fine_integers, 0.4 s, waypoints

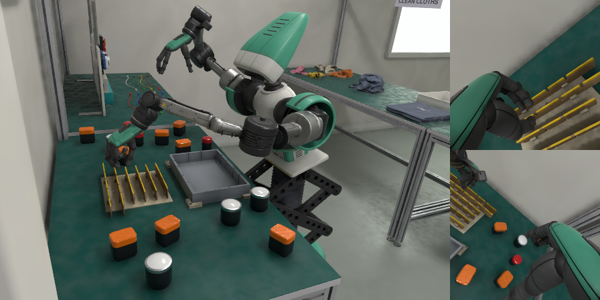R 423 -197 337, 0 0 -100, 100 0 0, 96, tips 15 -12 123, 21 106 124, 4 106 125, -13 107 122, -28 104 102. L 692 60 108, -1 1 -100, -100 9 1, 15, tips 15 -31 124, 24 -61 125, 6 -62 125, -10 -40 66, -21 -39 60. Camera 864 1050 590, -43 -81 -40, -89 45 5
42337,-19664,33712,22216,22212,-17,9600,1492,-1201,12307,2112,10563,12425,393,10631,12533,-1256,10666,12163,-2815,10434,10224,69163,5991,10847,-21214,23163,270,1534,1517,-3114,12400,2375,-6087,12549,580,-6209,12500,-1013,-3995,6591,-2115,-3895,5951

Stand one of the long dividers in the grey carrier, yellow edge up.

42339,-19662,33702,22227,22222,-16,9600,1492,-1200,12307,2113,10562,12425,393,10631,12533,-1256,10666,12164,-2816,10434,10224,70929,4997,7785,-21175,23095,107,398,1573,-3668,12304,2342,-5803,12436,581,-5908,12392,-1010,-4034,6372,-2127,-3909,5735
